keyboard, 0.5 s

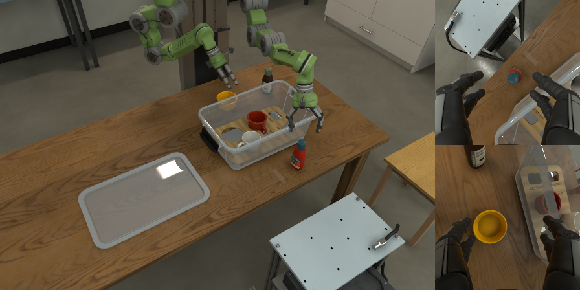R 49 1023 1409, 45 87 -19, 25 -33 -91, 124, tips 18 -70 147, 18 70 147, -18 69 147, -18 -70 147. L 340 954 1008, 12 94 -33, -94 21 28, 84, tips 19 50 146, 18 -50 147, -18 -49 147, -18 50 147. Base. Camera 1939, 0 72 69, 100 0 0

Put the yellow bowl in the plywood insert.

R> a3 f50 w10 i5 q17 j24 L> d1 x1
